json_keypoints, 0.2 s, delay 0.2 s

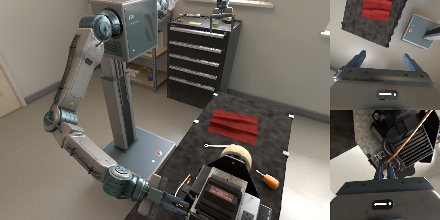R 672 -577 196, 92 27 -30, -13 90 41, 10. L 429 403 423, 19 -23 -96, -95 -29 -12, 110. Camera 775 -855 776, -41 69 -60, 86 51 0
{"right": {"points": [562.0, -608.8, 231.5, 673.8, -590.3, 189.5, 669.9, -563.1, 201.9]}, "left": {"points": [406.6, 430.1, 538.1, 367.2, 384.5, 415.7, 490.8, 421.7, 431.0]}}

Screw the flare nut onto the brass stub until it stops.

{"right": {"points": [554.5, -602.7, 198.9, 671.4, -581.1, 180.1, 671.5, -574.4, 199.0]}, "left": {"points": [406.4, 430.9, 537.9, 367.2, 385.2, 415.5, 490.8, 422.3, 431.0]}}
